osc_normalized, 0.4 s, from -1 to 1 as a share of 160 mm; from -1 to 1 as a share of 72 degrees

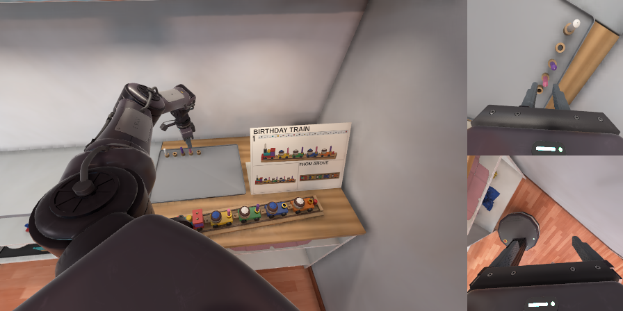R 264 -360 272, 0 0 -100, 0 -100 0, 110. L 438 663 82, 0 0 -100, 37 93 0, 30. Base. Head 42 48. Camera 112 54 720, 49 45 -74, 67 -74 0

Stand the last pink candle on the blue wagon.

[0.000, 0.000, 0.000, 0.000, 0.000, 0.000, -1.00, 0.000, 0.000, -0.154, 0.000, 0.000, 0.000, 0.45, 0.000, 0.000, 0.000, 0.000, 0.000]
